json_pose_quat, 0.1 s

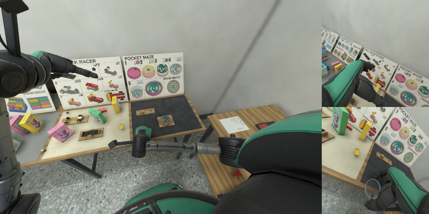R 394 -51 777, 4 0 -100, 95 -32 4, 69, tips 15 5 125, 23 89 126, 6 89 125, -10 40 66, -21 39 59. L 499 78 1162, 52 -59 -62, -78 -62 -6, 96, tips 15 12 123, 21 -106 124, 4 -106 125, -13 -107 122, -28 -104 102. Camera 109 -31 1346, 61 -27 -74, -37 -93 3
{"right": {"position": [0.394, -0.051, 0.777], "rotation": [0.015, 0.811, 0.584, 0.017], "gripper": 0.069, "thumb": [0.015, 0.005, 0.125], "index": [0.023, 0.089, 0.126], "middle": [0.006, 0.089, 0.125], "ring": [-0.010, 0.040, 0.066], "little": [-0.021, 0.039, 0.059]}, "left": {"position": [0.499, 0.078, 1.162], "rotation": [0.165, 0.806, -0.402, 0.402], "gripper": 0.096, "thumb": [0.015, 0.012, 0.123], "index": [0.021, -0.106, 0.124], "middle": [0.004, -0.106, 0.125], "ring": [-0.013, -0.107, 0.122], "little": [-0.028, -0.104, 0.102]}}

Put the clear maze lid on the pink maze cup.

{"right": {"position": [0.395, -0.052, 0.775], "rotation": [0.047, 0.809, 0.583, 0.047], "thumb": [0.015, 0.005, 0.124], "index": [0.024, 0.088, 0.126], "little": [-0.021, 0.039, 0.060]}, "left": {"position": [0.498, 0.078, 1.162]}}
